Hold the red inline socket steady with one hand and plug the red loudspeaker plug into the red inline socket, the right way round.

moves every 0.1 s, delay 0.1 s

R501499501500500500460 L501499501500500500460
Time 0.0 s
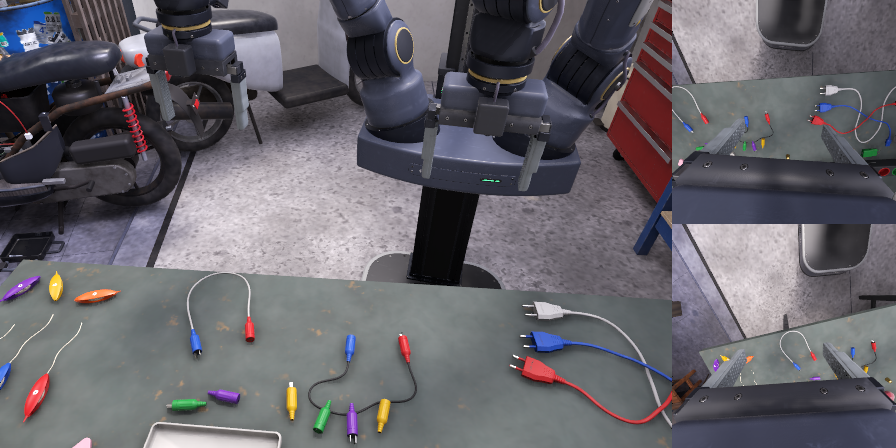C539 R451581413500600500597500476110e485508483 L545583378500600500597500476110e603511428

R503500496500499500460 L499500499500499500460
R506501488500497500460 L496501496500498500460
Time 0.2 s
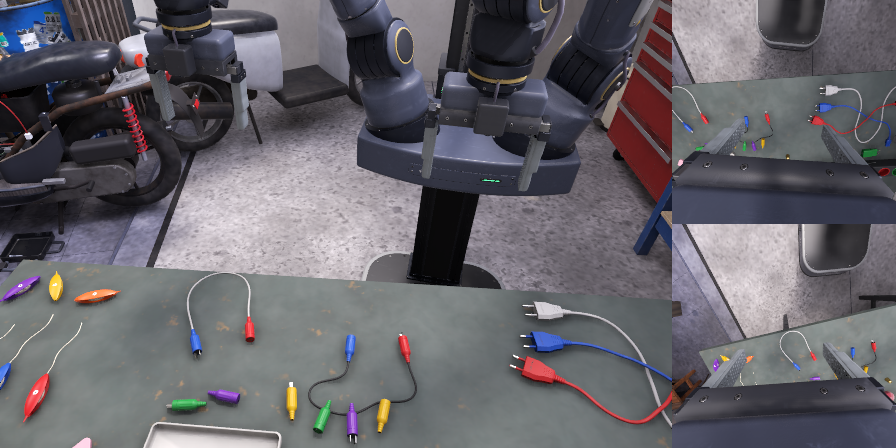C539 R451581413500600500597500476110e484508483 L545583378500600500597500476110e603511428

R509505478500495500500 L493505492500497500500
R511511470500494500460 L490511488500495500460
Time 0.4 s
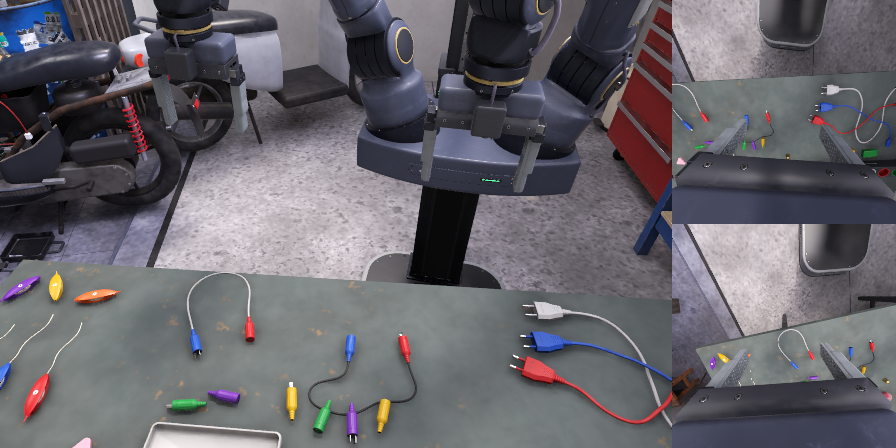C539 R452581410500600500598500478096e484509482 L543584376500600500597500477097e602512428

R513519466500493500460 L488519487500495500460
R514527465499493501462 L487527487500495500460
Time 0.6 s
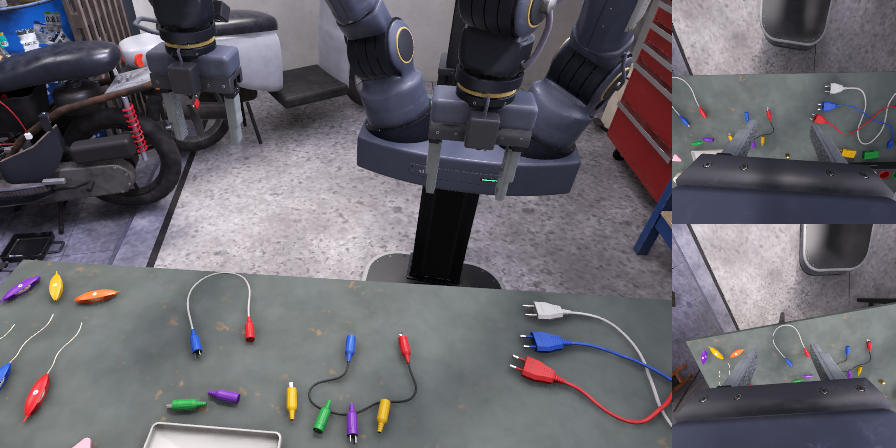C539 R455585403501600500599500483067e482511477 L541587373500600500598500481068e599514426

R513532466499493501500 L488531487499494501500
R513535466500493500500 L488533487499494501500
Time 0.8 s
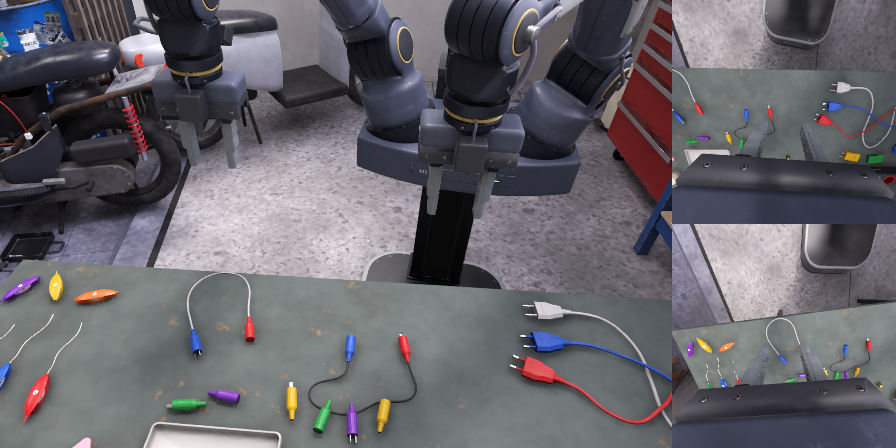C539 R456589397500600500599500487045e481514470 L539591371501600501599499484047e596518423

R512535467500493500500 L488534487500495501500
R512535468499493500500 L488534487500495500500
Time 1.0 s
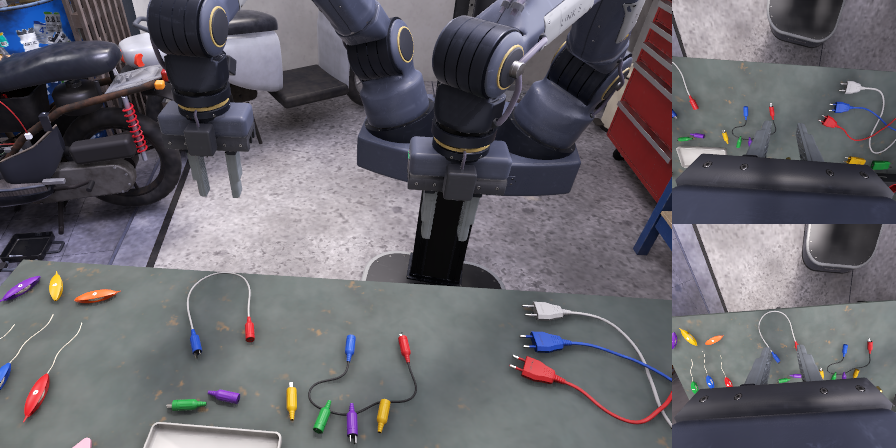C539 R460599388500600501600500494036e480518463 L535601368500600500599500489036e592522420

R513535468499493500500 L489534488499495500500
R512537468499493500500 L488535488499495500500
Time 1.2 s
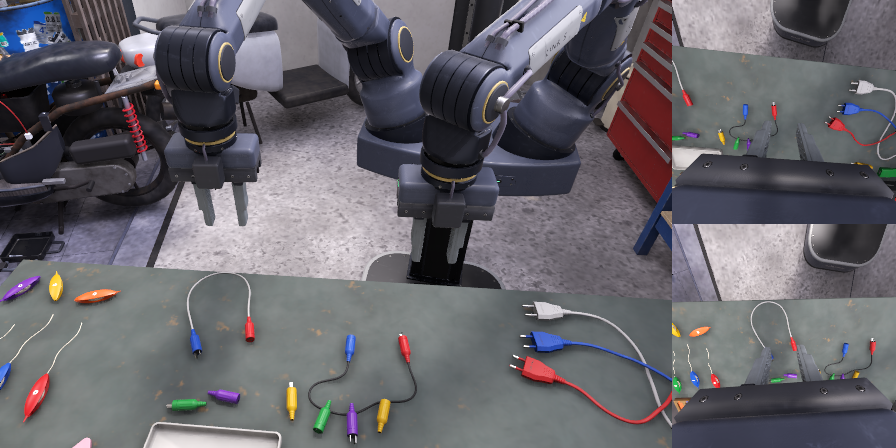C539 R462606381500600500600500499036e479523456 L532608365500600500600500493036e588526417

R511539470499492501500 L489537489500494501500
R510541474500492501500 L491539490500494501500
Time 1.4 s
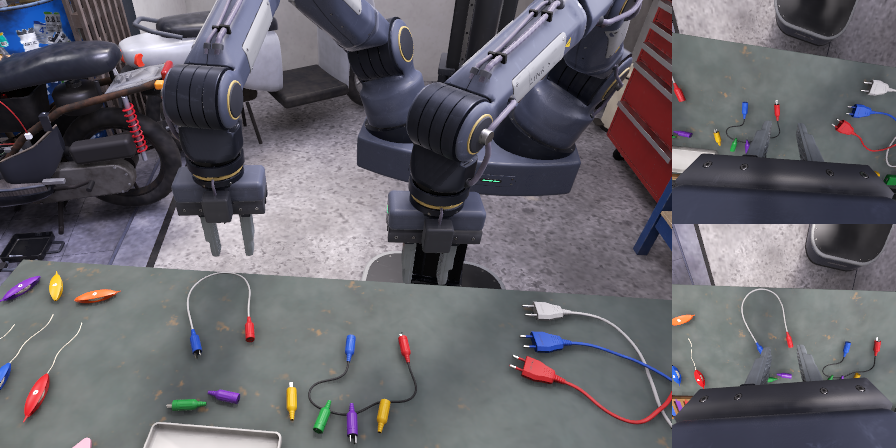C539 R464615374500600500600500504036e479529449 L529616362500600500600500497036e584532415

R508539481500492500500 L494537493499494500500
R506536488499493500500 L496535496499495500500
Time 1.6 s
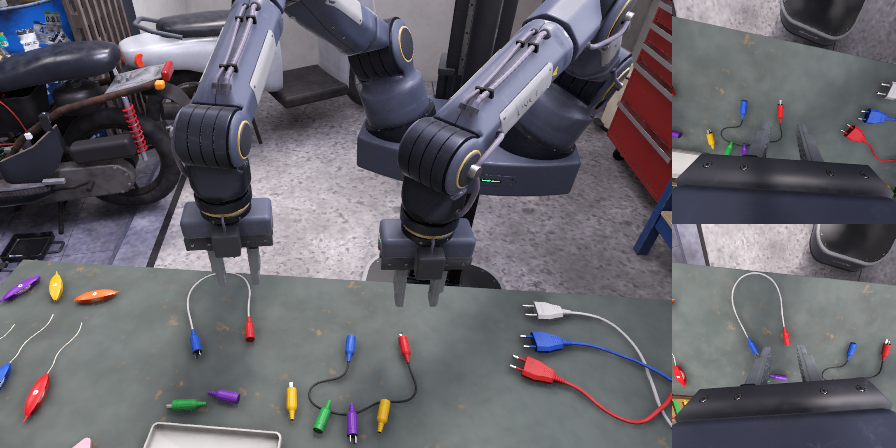C539 R466624369500600501599500510036e479535442 L527624360500600500600500501036e581537412

R503529494499494500500 L498528498500496501500
R502520498499496501500 L500519499500497501500
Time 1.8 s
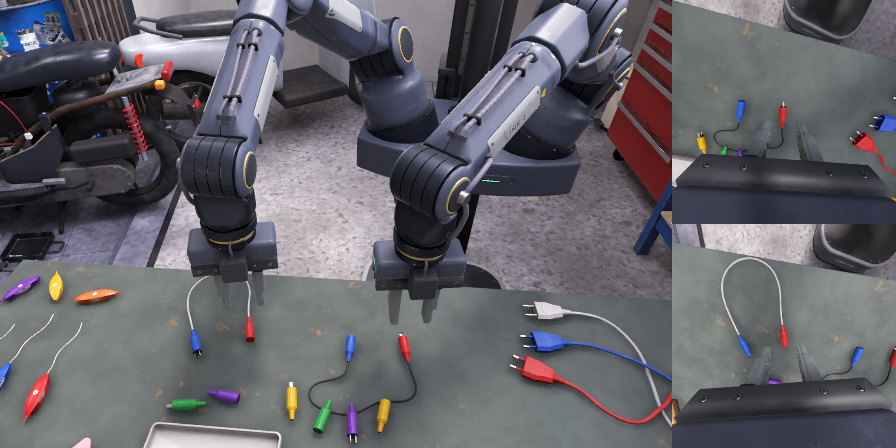C539 R467631366500600500599500515036e479540438 L526632359500600500600500505036e579542411

R501511500499498501500 L501510500
R501504501500499500500 L501504501
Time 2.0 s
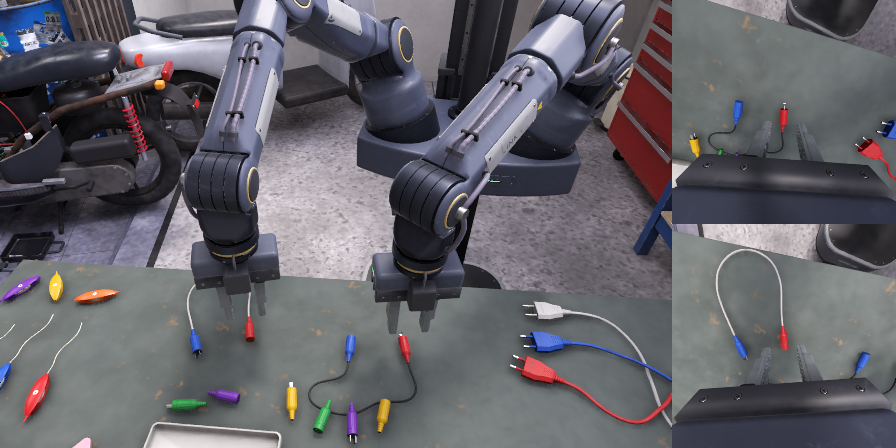C539 R467635366500600500598500518036e478543437 L526635359500600500600500507036e578545409

R501500501
L501499501
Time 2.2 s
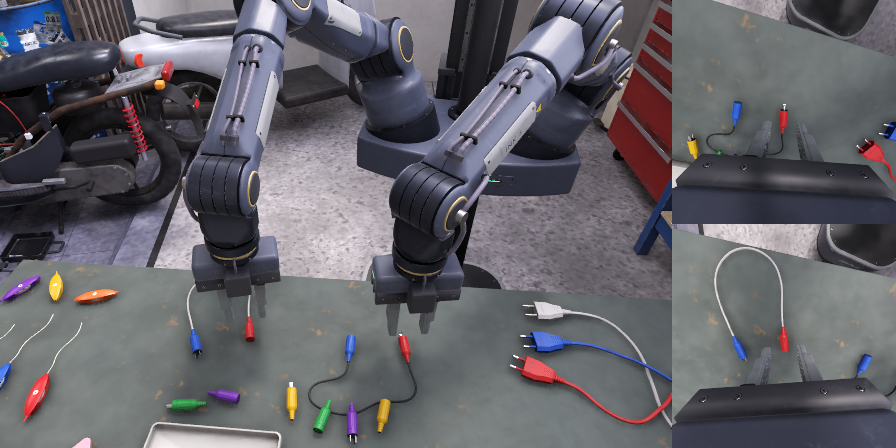C539 R467636366500600500598500518036e478543436 L526636359500600500600500507036e578545409

hold
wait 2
R502497502 L502498502
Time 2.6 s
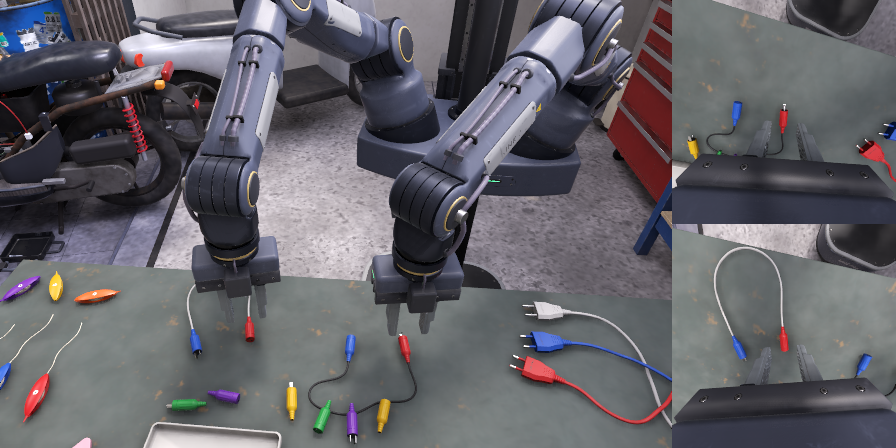C539 R467636366500600500598500518036e478544436 L526636359500600500600500507036e578545409

L502498502500499500500
R502498501
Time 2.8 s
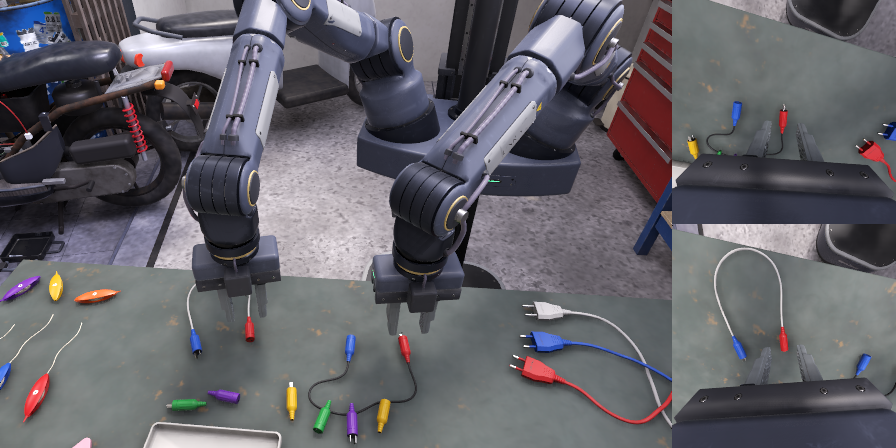C539 R467636366500600500598500518036e478543436 L526636359500600500600500507036e578545409

hold
hold
R501509501 L501509500
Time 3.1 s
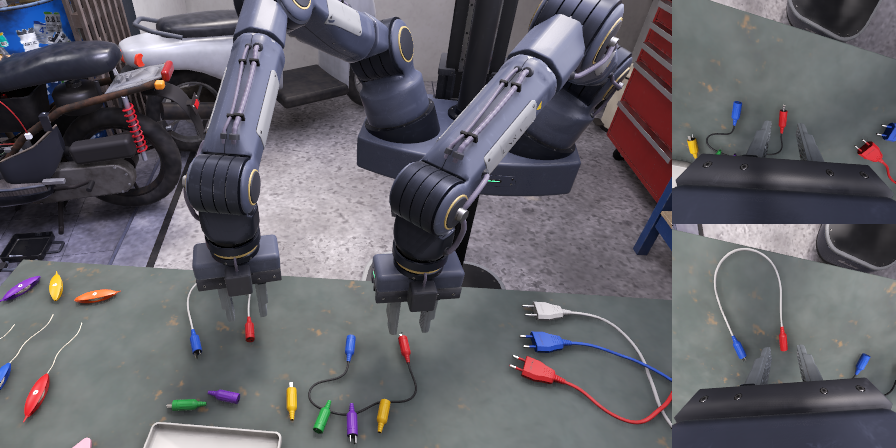C539 R467636366500600500598500518036e478543436 L526636359500600500600500508036e578545410

R500519501 L500519500
R500523501 L500523500
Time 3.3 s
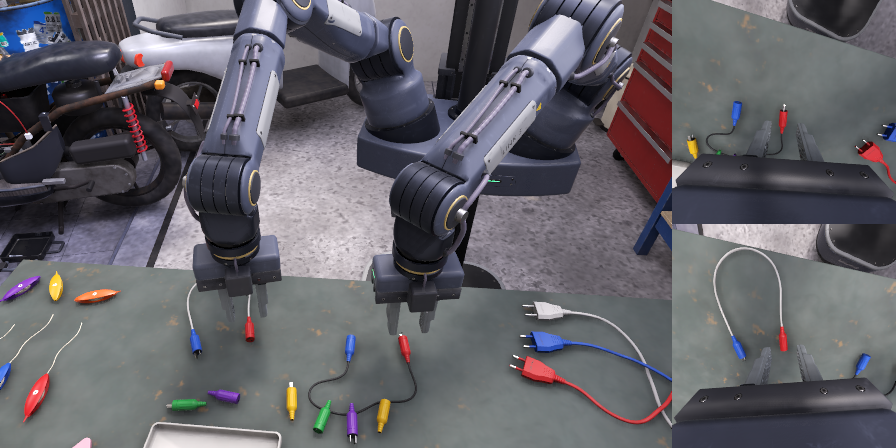C539 R467637366500600500598500518036e478544436 L526637359500600500600500508036e578545409

R500517500 L500518500
R501513501 L501513501
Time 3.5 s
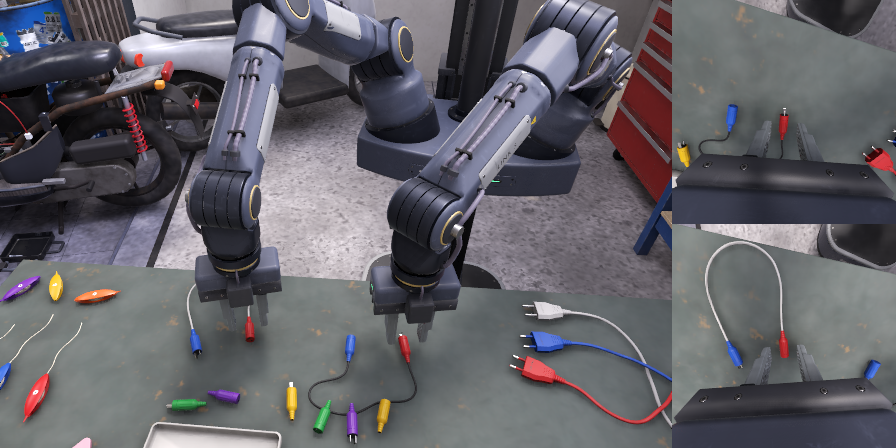C539 R467642366500600500598500518036e478546435 L526642359500600500600500508036e577548408

R501508500499500501500 L502508501
R501505501 L502505501
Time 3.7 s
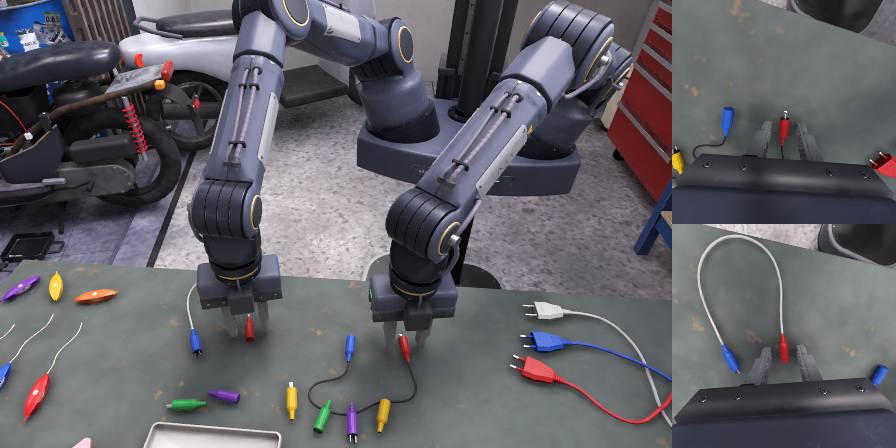C539 R467645366500600500598500518036e478548434 L526645359500600500600500508036e576550408

R501502501 L501503501
R501501501
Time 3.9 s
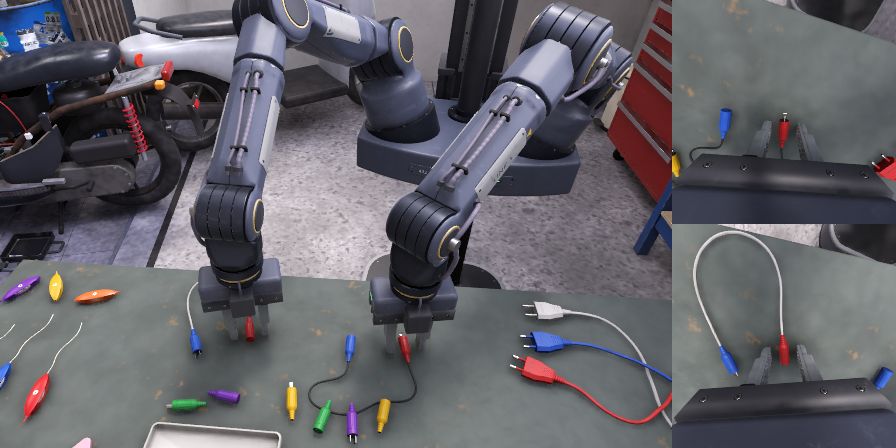C539 R467647366499600500598501518036e478548434 L526647359500600500600500508036e576551408

hold
R501499501500500500464 L501499501500500500464
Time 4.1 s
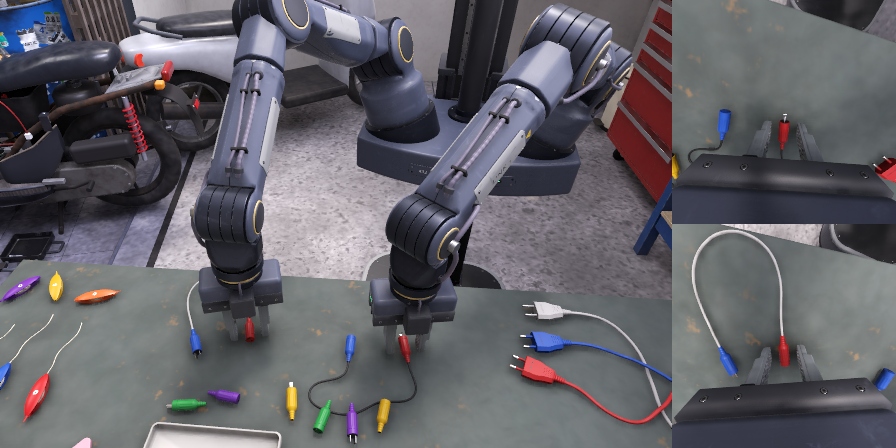C539 R467647366499600500598501518036e478549434 L526647359500600500600500508036e576551408

hold
hold
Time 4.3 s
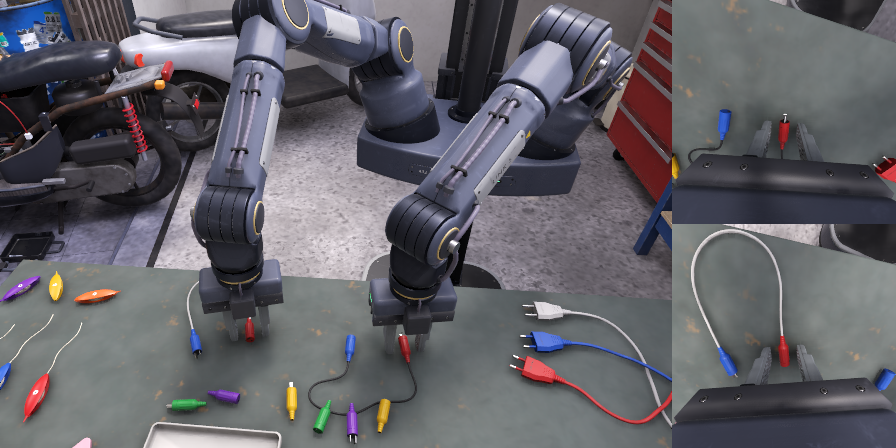C539 R467647366499600500598501518036e478549434 L526647359500600500600500508036e576551408

hold
hold
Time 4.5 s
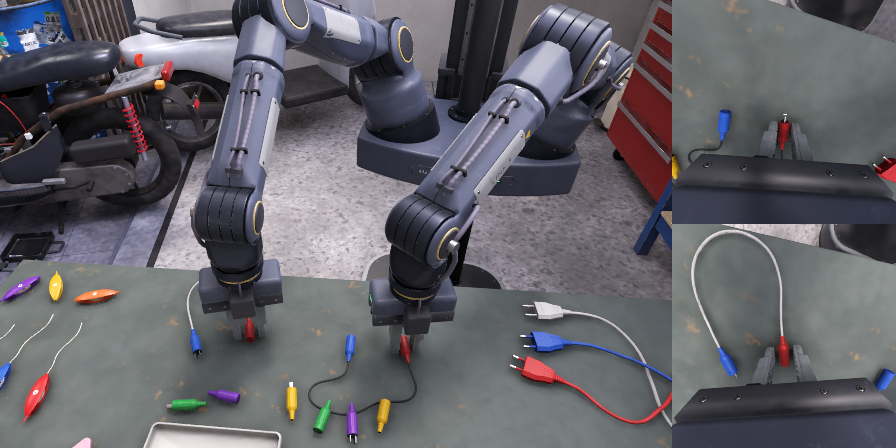C539 R467647366500600500598500518026e478549434 L526647359500600500600500508018e576551408

hold
hold
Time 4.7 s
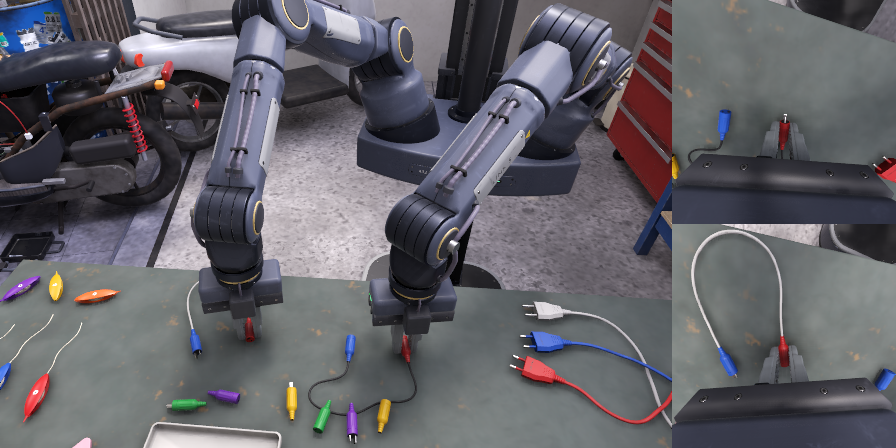C539 R467647366500600500598500518013e478549434 L526647359500600500600500508013e576551408

hold
hold
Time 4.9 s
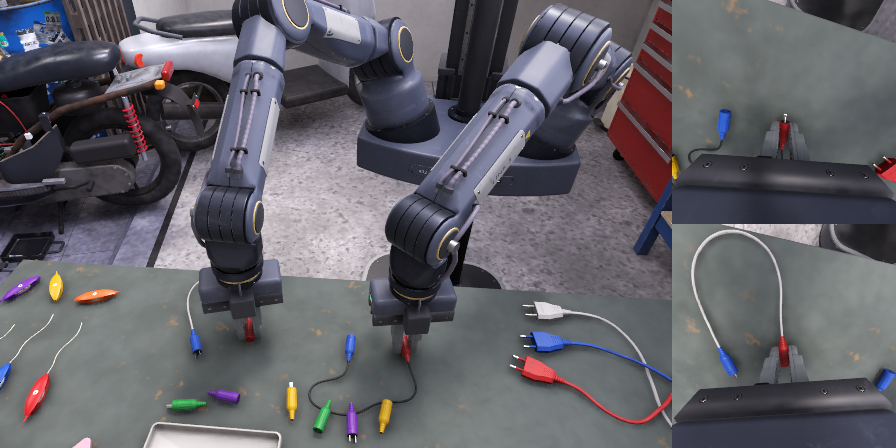C539 R467647366500600500598500518013e478549434 L526647359500600500600500508013e576551408

R501497501 L501498500
R501489501 L501490501
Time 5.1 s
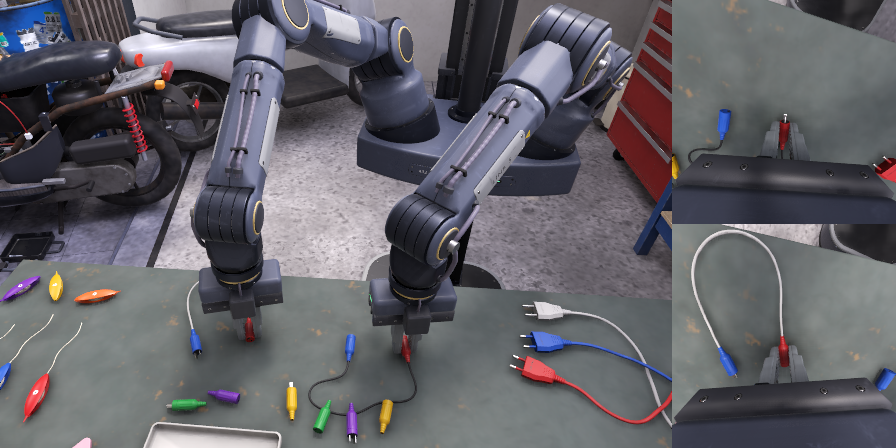C539 R467647366500600500598500518013e478549434 L526647359500600500600500508013e576551408

R503481501500500499500 L501481502500500501500
R508473503501500495500 L499473505500500505500
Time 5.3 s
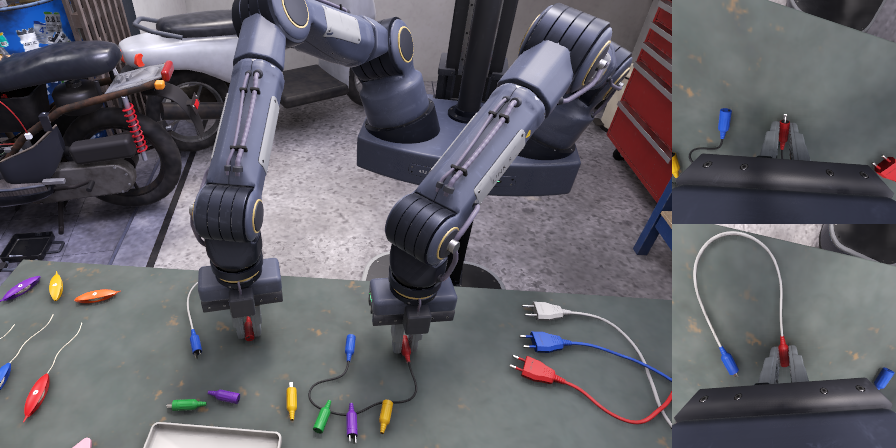C539 R467646366500600500598501518013e478548434 L526646359500600500600500508013e576550408

R514471506503500490500 L497472508500500510500
R519478509505501485500 L496479510500500514500
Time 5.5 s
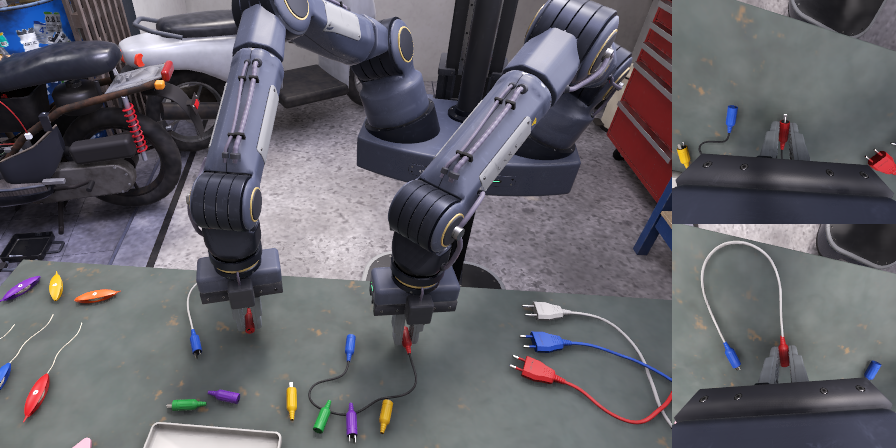C539 R467642366501600500598499518013e478545436 L526642359499600500600501508013e578546409

R523488511506502482500e487512503 L495489510501500517500
R524495511506502481500 L494496509501500517500
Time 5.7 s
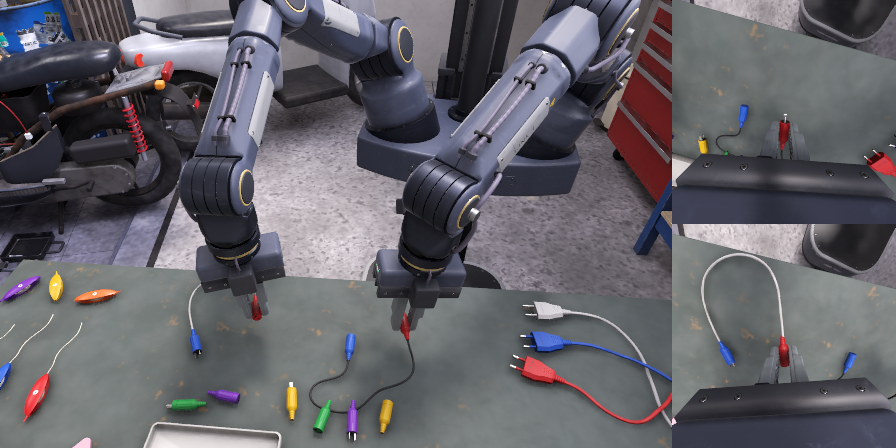C539 R472635368513599503598487517013e476545437 L525636362487599500599513508013e583540409

R524495511506502481500 L494497508501499518500
R525496511506502481500 L494497508501499518500
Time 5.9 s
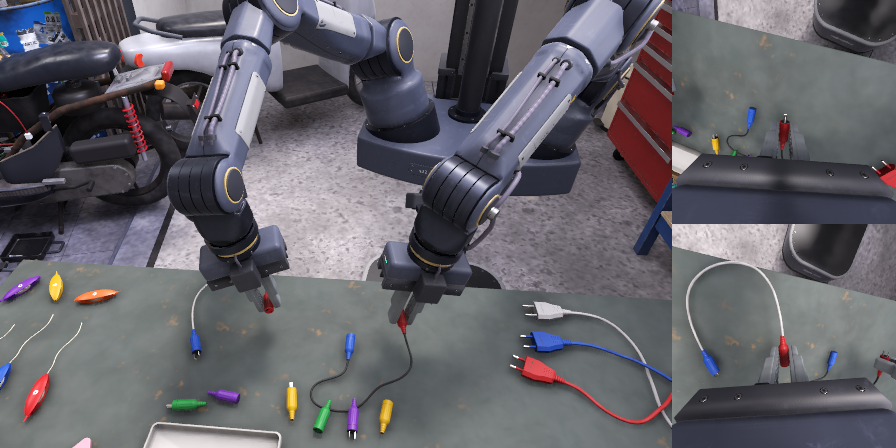C539 R476634370526596507595473515013e473548438 L523635363475597501597525508013e589537408

R525495511505502481500 L495496507501499518500
R524496511505502481500 L494496507501499518500
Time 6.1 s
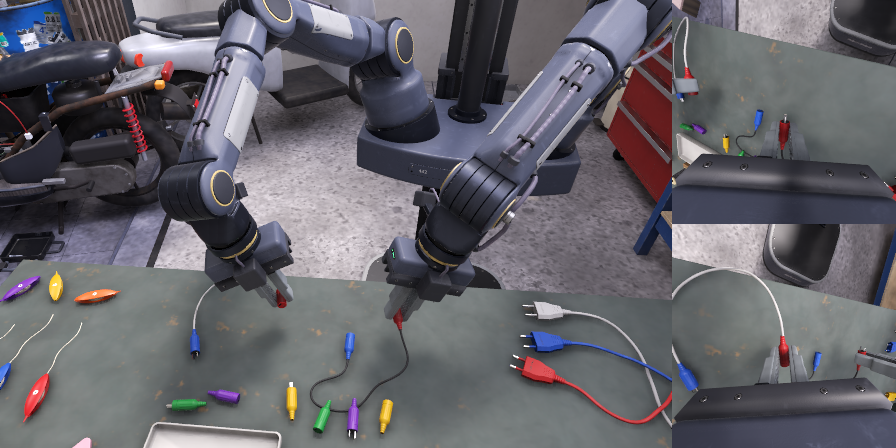C539 R481633372539591511591460512013e471550438 L522635365463593501593537509013e595536405

R524495511505503481500 L494496507501499518500
R524495511505503481500 L494496506501498518500
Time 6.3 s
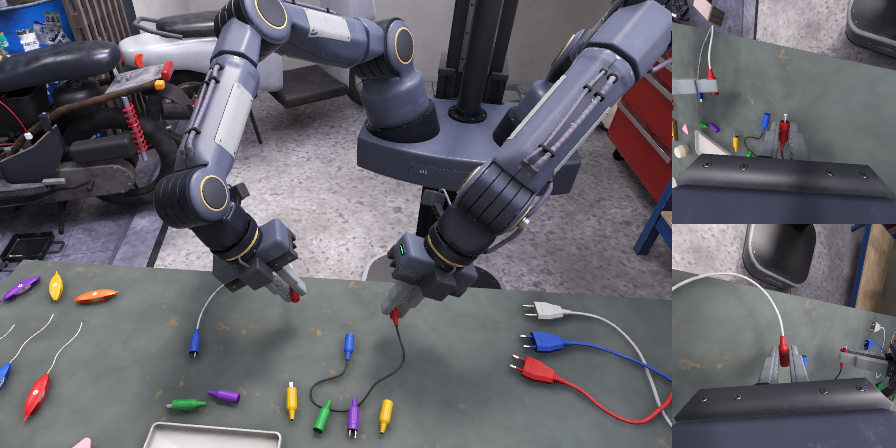C539 R486633374552585513584447509013e469553439 L520634366451587502587548510013e601537403

R524495511505503481500 L495497506501498518500
R523495510505503481500 L495497507501498518500
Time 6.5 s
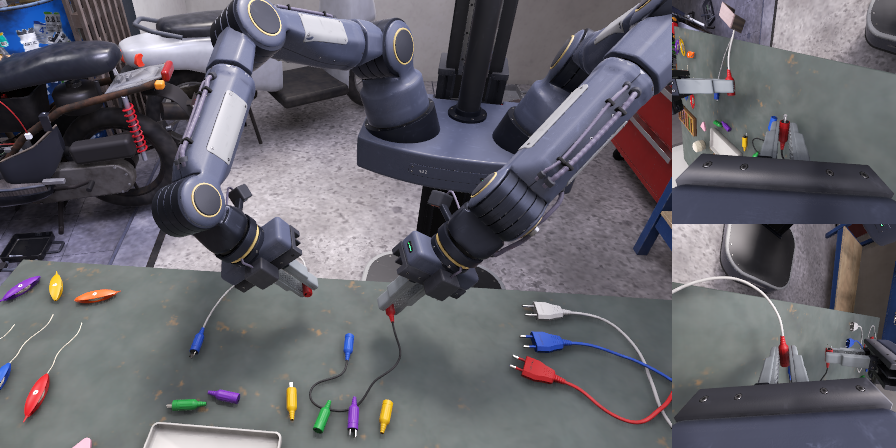C539 R491632376563576515576435505013e467556439 L519633367440580501580559511013e608539399

R524496511505503481500 L494497507501498518500
R524496511505503481500 L494497507501498518500
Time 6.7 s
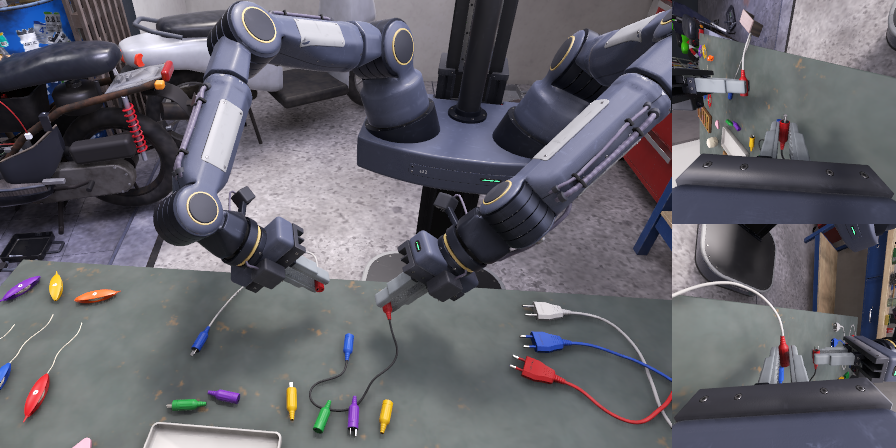C539 R496631378573566516567426501013e465560440 L518633369431572501572569513013e616544396

R524495511505504482500 L494496507500498518500
R523495511505504482500 L495496506500498518500
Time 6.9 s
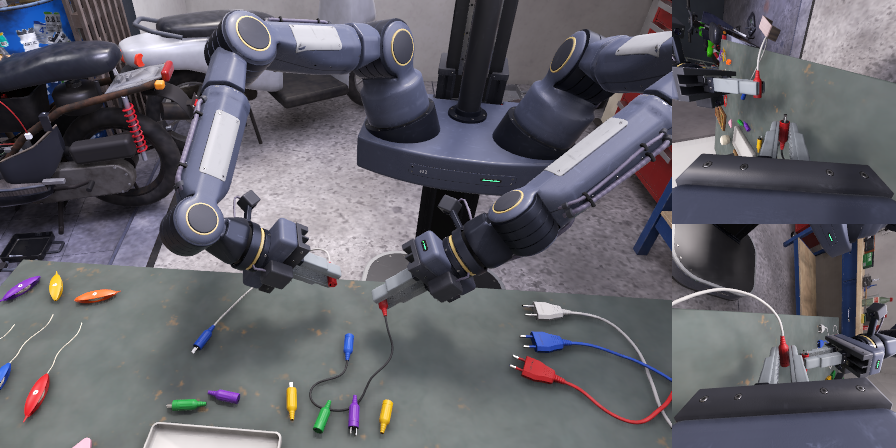C539 R500630380580558516558419498013e463563441 L516632370424565501564575514013e623552392

R522495510504504482500 L495496506500498517500
R520496509503503483500 L496496505501498516500
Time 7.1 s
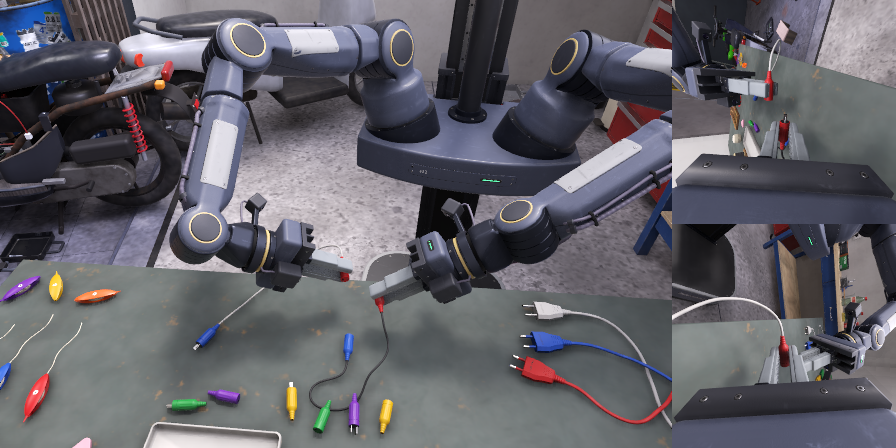C539 R506629383589542515544410492013e460567443 L515632371414552499551585516013e631562390

R517497508503503486500 L496497505501498513500
R513497506502502490500 L497498504500498510500
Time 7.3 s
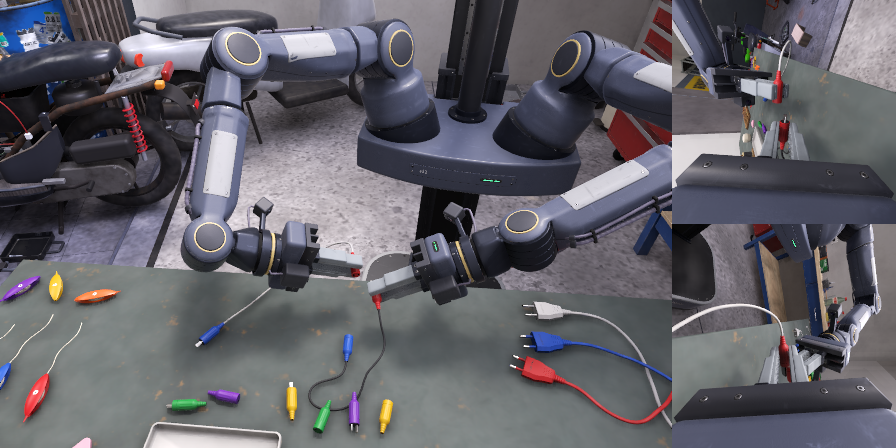C539 R509629384593533514535407490013e459570444 L514631372410544498543589516013e637574389

R508497504502502493500 L498498503500499507500
R504498502
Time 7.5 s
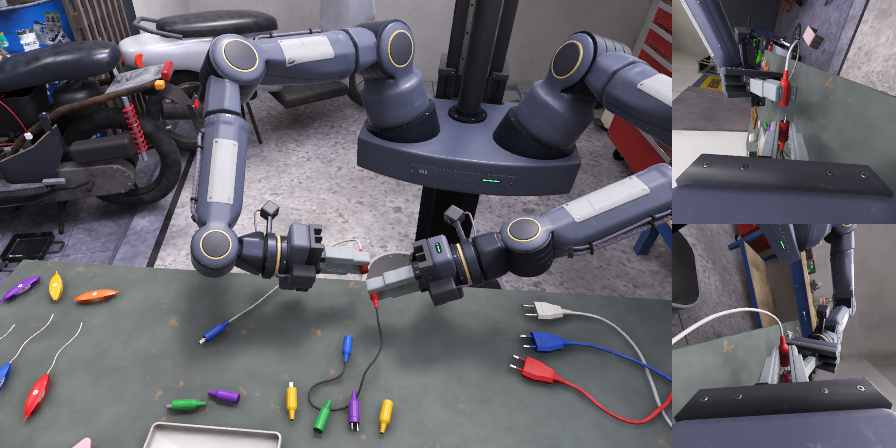C539 R513628385596524513525404487013e458573445 L513631373407536497535592518013e640582389

hold
hold
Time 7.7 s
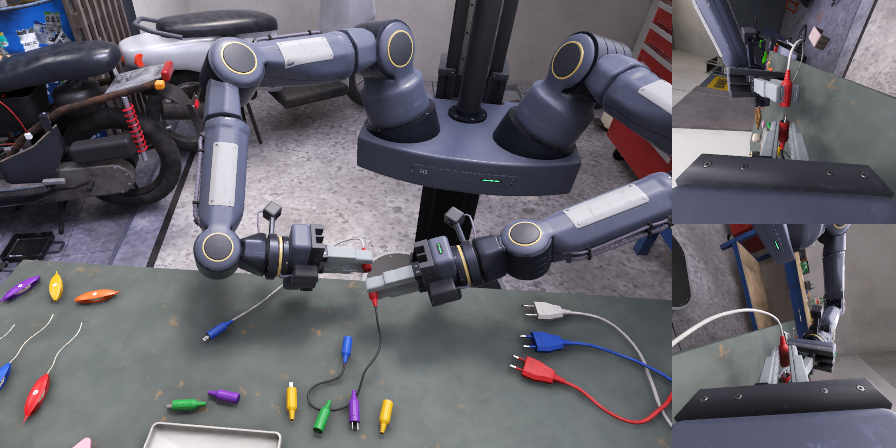C539 R514628386597519512521403486013e457574445 L513630373405532497531593518013e641585389

hold
hold
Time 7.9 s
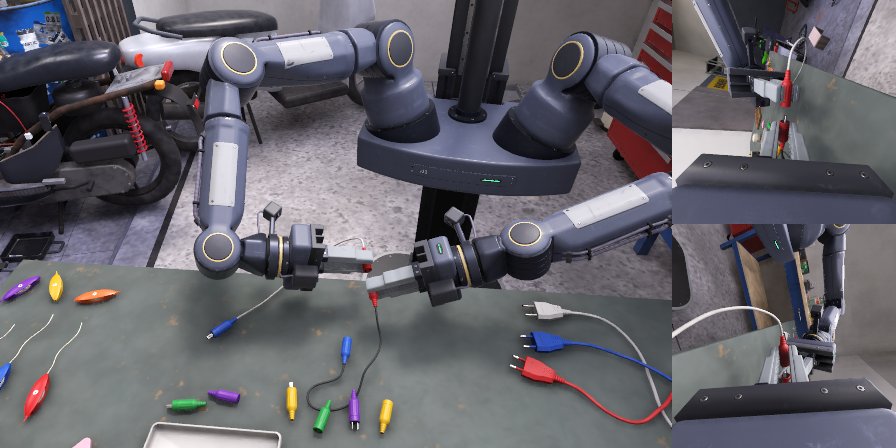C539 R514628386597519512521403486013e457574445 L513630373405532497531593518013e641585389

R501500501
hold
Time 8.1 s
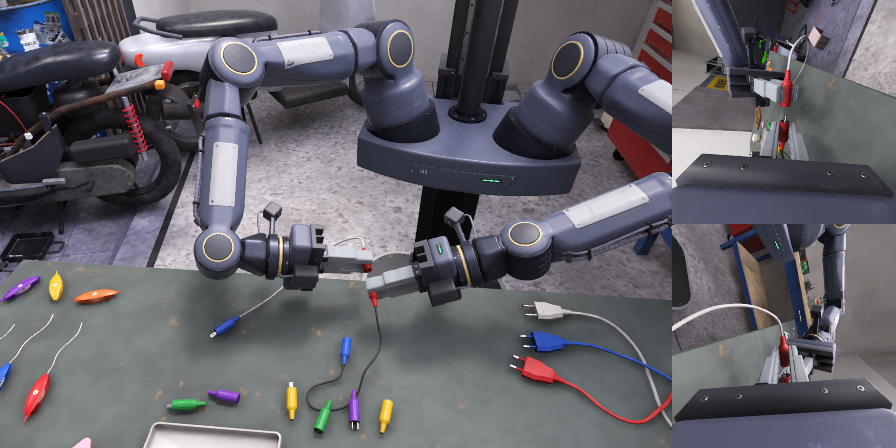C539 R514628386597519512521403486013e457574445 L513630373405532497531593518013e641585389

hold
hold
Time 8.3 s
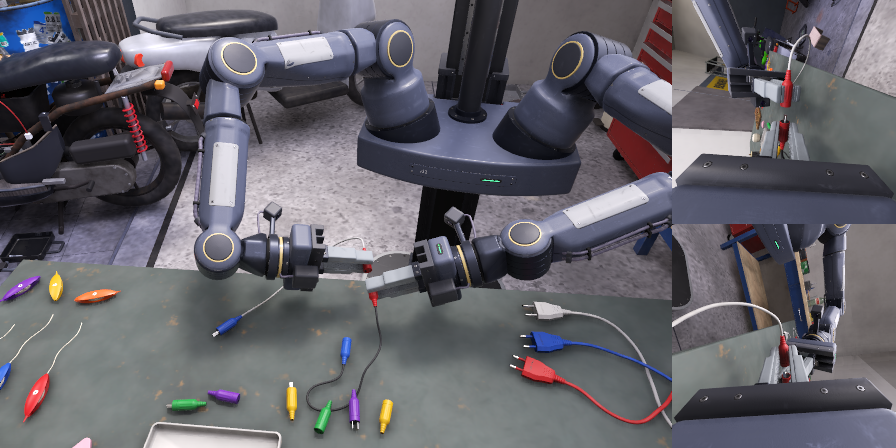C539 R514628386597519512521403486013e457574445 L513630373405532497531593518013e641585389

L499498504
L498498506501500501500
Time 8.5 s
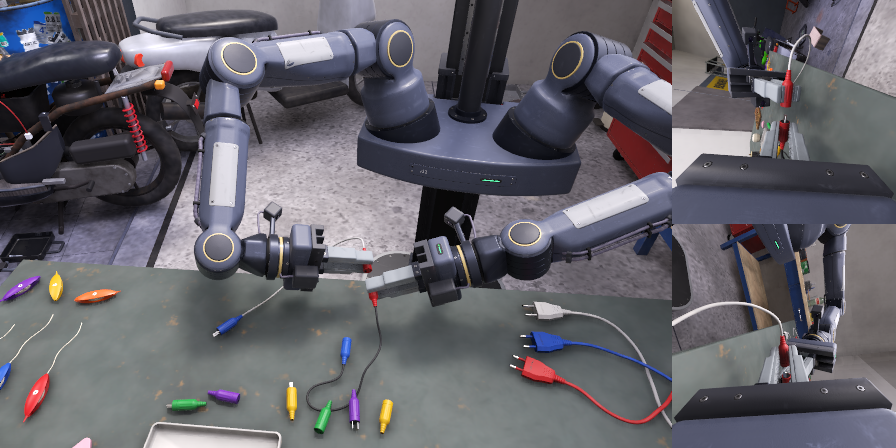C539 R514628386597519512521403486013e457574445 L513630373405532497531593518013e641585389

L499498506
L500498505
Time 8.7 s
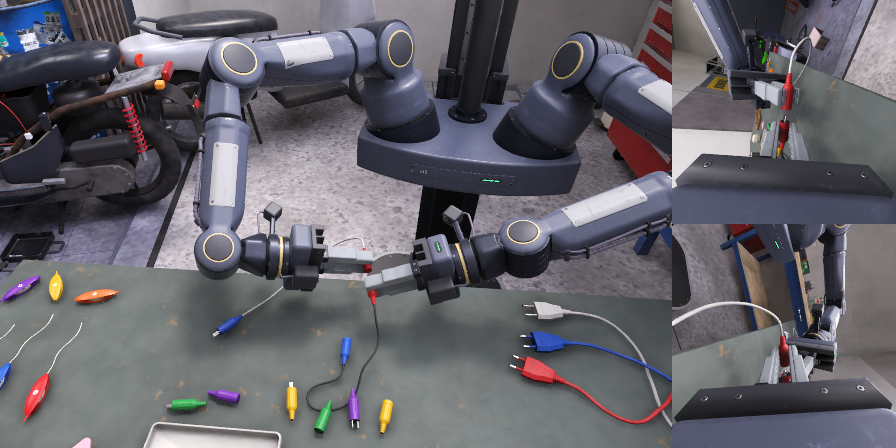C539 R514628386597519512521403486013e457574445 L512630374405531497530593518013e641586389

L500498505
L500498505
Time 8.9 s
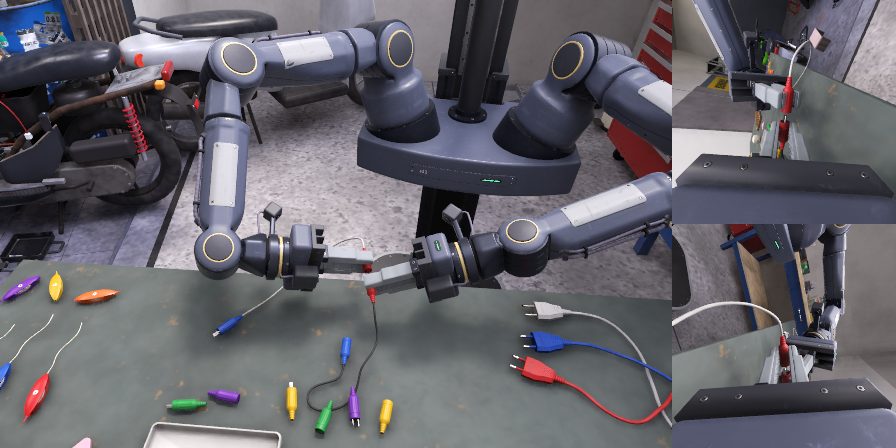C539 R514628386597519512521403486013e457574445 L512630375405531497530593519013e641586389

L500499504
L500499504
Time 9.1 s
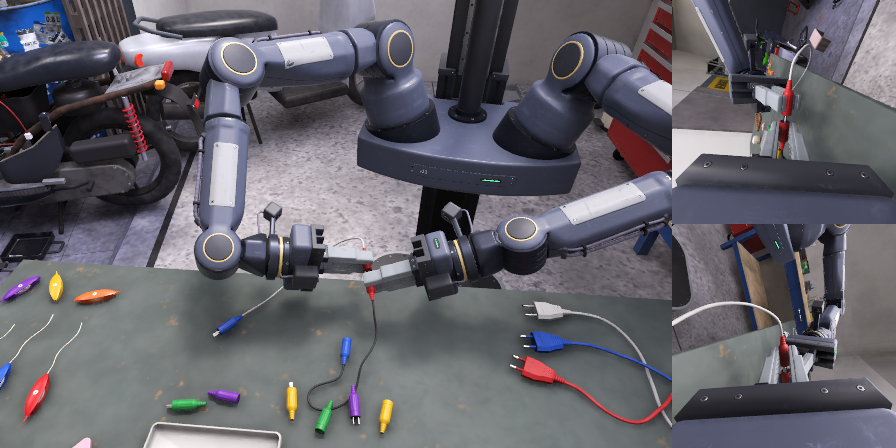C539 R514628386597519512521403486013e457574445 L512630376405531497530593519013e641586389

R500500499499501500500 L500498507500501500500
R501500498 L499498509
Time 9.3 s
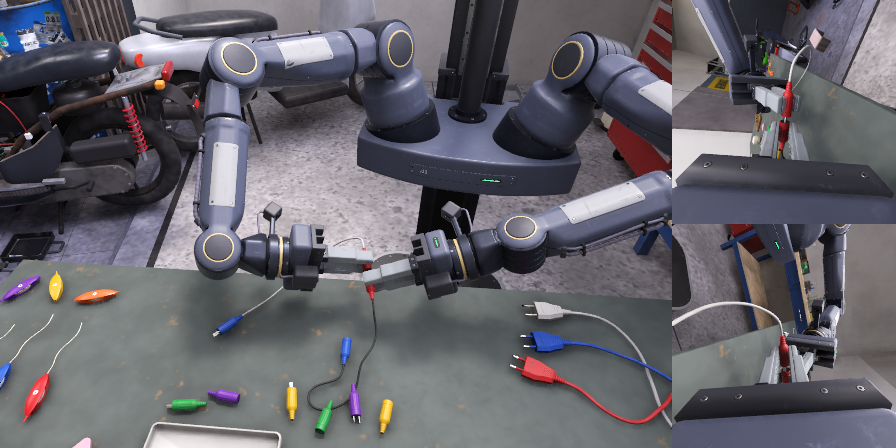C539 R514628386597519512521403486013e457574445 L512630376405531497530593519013e641586389

R501500498 L499498510501502501500
R501500497500502501500 L499497512501503501500
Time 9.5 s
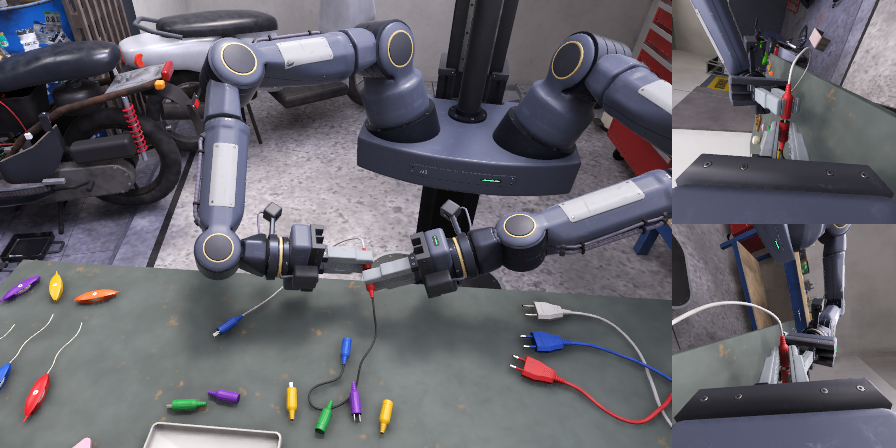C539 R514628386597519512521403486013e457574445 L512630377405532496530593519013e641585389

R501500496 L498497513
R500500495499502501500 L498496514501504501500
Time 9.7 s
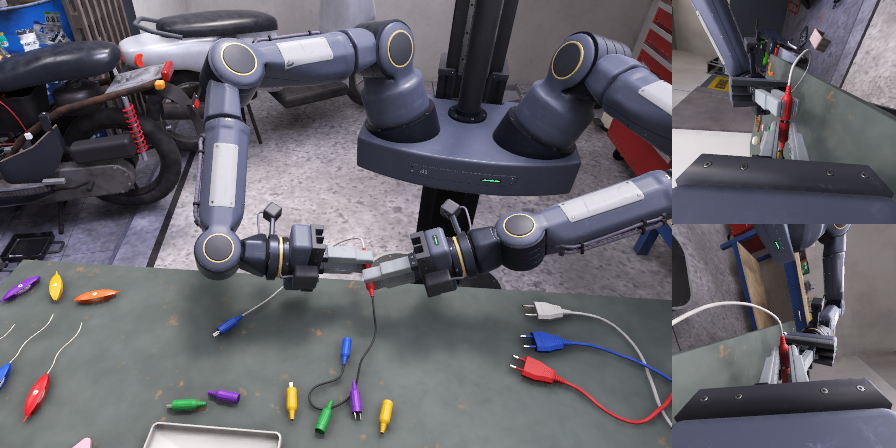C539 R514628386597519512521403486013e457574445 L512630377405531497530593519013e641586389

L498497512
hold
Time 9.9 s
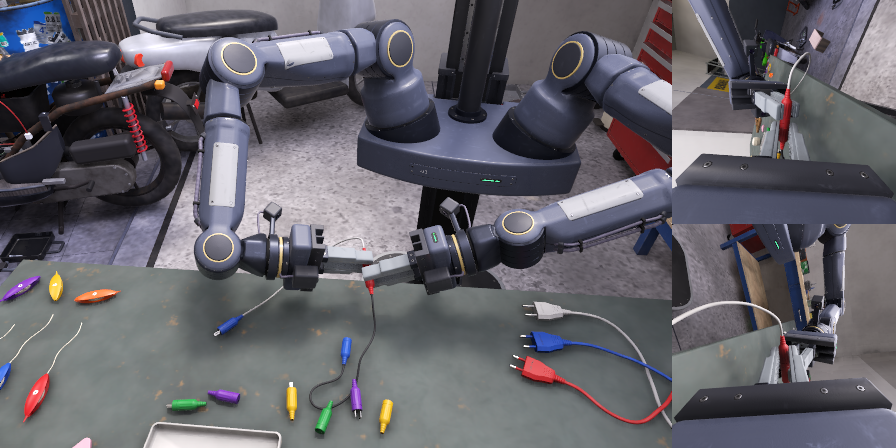C539 R514628386597519512521403486013e457574445 L512629378405531497530593519013e641586389

hold
R501500497 L499497508501502500500
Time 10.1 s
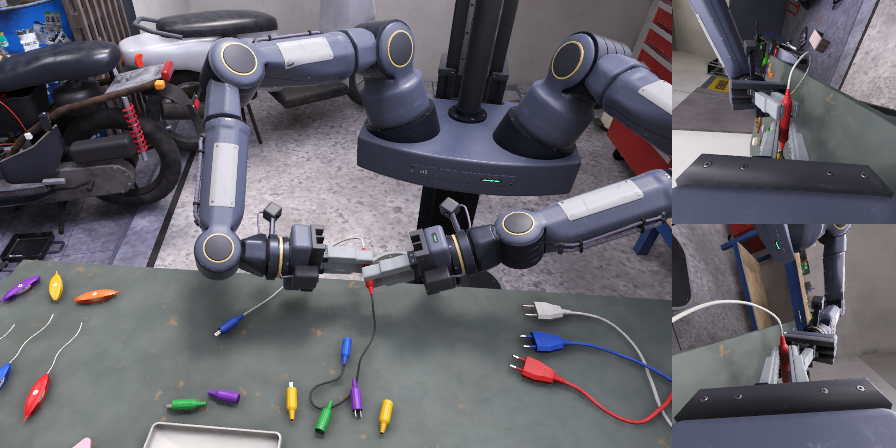C539 R514628386597519512521403486013e457574445 L512629378405531497530594519013e641586389

R501500498500501500500 L500498505501501500500
R500500500 L500498502500500501500
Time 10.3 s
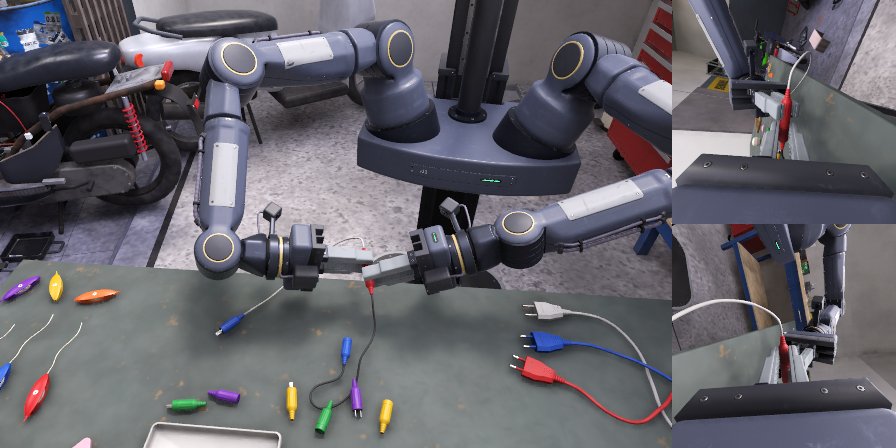C539 R514628386597519512521403486013e457574445 L512629378405532497530593519013e641585389

R500500501500500500500 L501499500500500501500
L501499499500500500500
